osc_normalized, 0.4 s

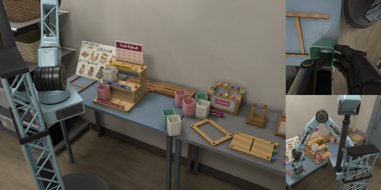R 192 574 103, 0 0 -100, -89 -46 0, 0, tips 0 -13 175, 30 9 177, 0 9 178, -30 9 178. Base. Camera -137 -1249 1020, 43 74 -52, 85 -52 -3

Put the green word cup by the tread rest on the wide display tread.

[0.044, -0.027, 0.302, 0.000, 0.000, 0.000, 1.00, 0.000, 0.000, 0.000, 0.000, 0.000, 0.000, 0.000, 0.000, 0.000, 0.000, 0.000, 0.000, 0.000, 0.000, 0.000]
